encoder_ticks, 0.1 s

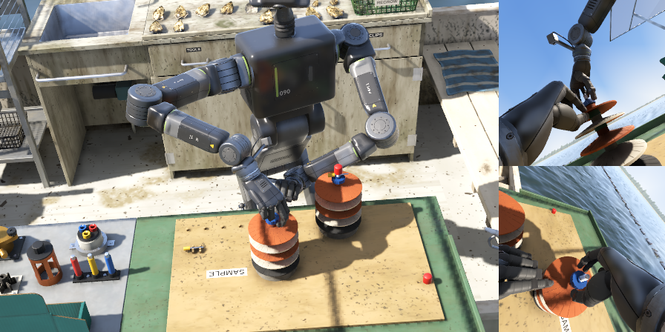R joints 119 60 -124 108 88 -44 22, 492 -257 209, 0 0 -100, 89 45 0, 46, tips 15 16 124, 24 78 126, 7 77 126, -10 40 66, -22 39 60. L joints 64 -3 -114 85 -60 -79 120, 438 -223 172, 81 -54 -21, -17 11 -98, 0, tips 15 -40 124, 17 -53 125, 7 -45 63, -10 -43 56, -22 -42 51. Torso joints 364. Base. Camera 1807 -693 1538, -74 22 -64, 34 94 -8
3406,2735,643,3274,3045,1552,2300,46,15,16,124,24,78,126,7,77,126,-10,40,66,-22,39,60,2771,2010,753,3020,1368,1145,3418,0,15,-40,124,17,-53,125,7,-45,63,-10,-43,56,-22,-42,51,364,0,0,2048

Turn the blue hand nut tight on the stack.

3277,2753,796,3188,3245,1500,1898,46,15,16,124,24,78,126,7,77,126,-10,40,66,-21,40,59,2771,2010,753,3020,1373,1149,3417,0,18,-70,109,24,-18,103,7,-45,63,-11,-43,56,-22,-42,51,365,0,0,2048
